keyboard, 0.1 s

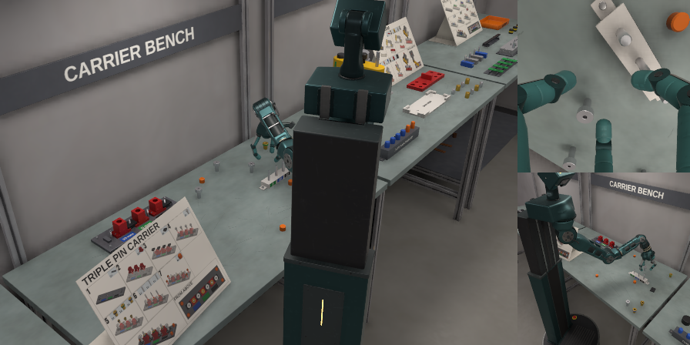R 29 1086 1921, 0 100 0, -30 0 -95, 63, tips 0 -40 152, 34 20 152, -35 20 152. Base. Camera 1174, -1 52 85, 100 1 0

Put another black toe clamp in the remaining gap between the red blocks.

> d22 w5 e2
